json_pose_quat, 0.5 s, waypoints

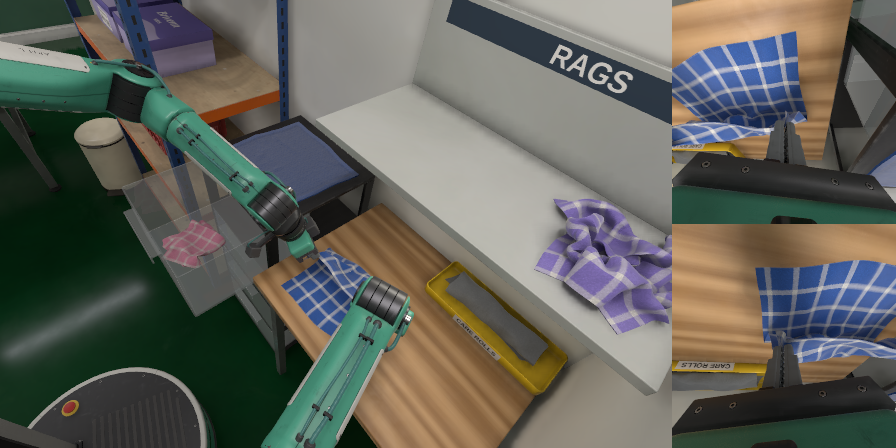R 753 -114 898, 35 24 -90, -57 82 0, 2. L 679 88 898, 44 -3 -90, 6 100 0, 2. Base. Camera 464 -350 1575, 34 56 -76, 90 -42 9
{"right": {"position": [0.753, -0.114, 0.898], "rotation": [0.210, -0.293, 0.930, 0.065], "gripper": 0.002}, "left": {"position": [0.679, 0.088, 0.898], "rotation": [0.224, 0.027, 0.974, -0.007], "gripper": 0.002}, "base": [0.000, 0.000, 0.000]}

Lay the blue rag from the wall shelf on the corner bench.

{"right": {"position": [0.718, -0.132, 0.860], "rotation": [0.174, -0.295, 0.938, 0.054], "gripper": 0.003}, "left": {"position": [0.638, 0.066, 0.859], "rotation": [0.191, 0.009, 0.982, -0.001], "gripper": 0.003}}
